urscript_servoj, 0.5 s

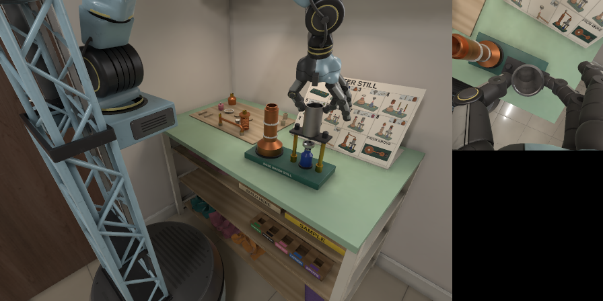R joints 77 26 29 118 11 32 9, 485 -420 1011, 33 9 -94, 34 -94 3, 50, tips 0 -38 176, 30 95 176, 0 35 178, -30 94 177. Torso joints 520. Base. Camera -203 -708 1285, 60 61 -52, 69 -73 -5
servoj([1.3522, 0.4462, 0.5130, 2.0631, 0.1994, 0.5534, 0.1599])
rq_move(172)
set_thumb([0.000, -0.038, 0.176])
set_index([0.030, 0.095, 0.176])
set_middle([0.000, 0.035, 0.178])
set_ring([-0.030, 0.094, 0.177])
set_torso([0.520])
set_base([0.000, 0.000, 0.0000])

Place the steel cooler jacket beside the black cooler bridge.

servoj([1.3525, 0.4400, 0.5138, 2.0611, 0.2013, 0.5619, 0.1610])
rq_move(168)
set_thumb([0.000, -0.039, 0.176])
set_middle([0.000, 0.036, 0.178])
